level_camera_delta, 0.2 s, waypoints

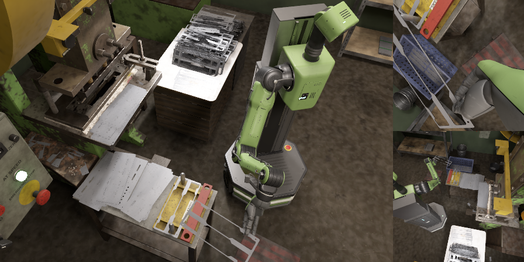R 193 1112 393, -32 24 -91, -7 96 28, 0, tips 13 42 124, 19 54 125, 4 50 125, -12 45 119. Base. Camera 1978, 1 79 61, 100 -1 0

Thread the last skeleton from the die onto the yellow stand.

R500500500500500500500t500527486i500481490m501492496r500500500 B496500529
